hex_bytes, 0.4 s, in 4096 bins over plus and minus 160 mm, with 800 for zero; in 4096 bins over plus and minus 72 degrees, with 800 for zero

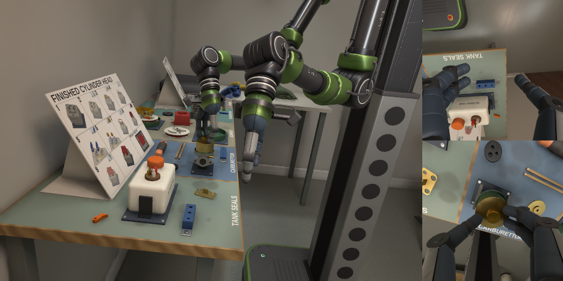R 12 305 885, -3 100 6, -41 -7 91, 32, tips 0 -25 145, 12 24 146, -12 24 147. L 102 250 550, 0 100 0, -22 0 -97, 68, tips 0 43 145, 12 -42 147, -12 -42 147. Base. Camera 426, 3 34 94, 100 -9 0

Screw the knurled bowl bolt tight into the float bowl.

7F3816763800800800B1F8007DD8038008277FF80081E801800800800800800800744800800800800800800800800800800800800
